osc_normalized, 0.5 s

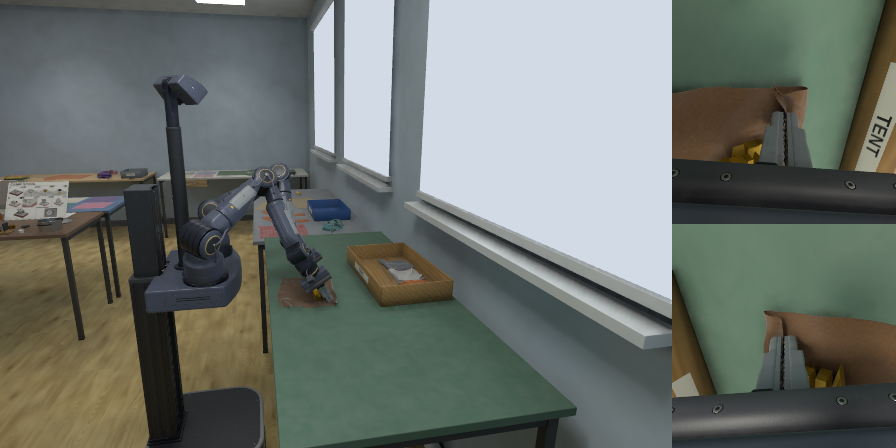R 512 -160 20, 53 0 -85, -85 0 -53, 2. L 522 66 21, 61 1 -79, 79 0 61, 2. Base. Camera 260 -1587 688, 19 95 -25, 98 -19 0

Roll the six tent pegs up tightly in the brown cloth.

[0.003, -0.006, 0.102, -0.003, -0.123, -0.002, 0.99, -0.011, 0.006, 0.100, -0.004, -0.065, 0.013, 1.00, 0.000, 0.000, 0.000]
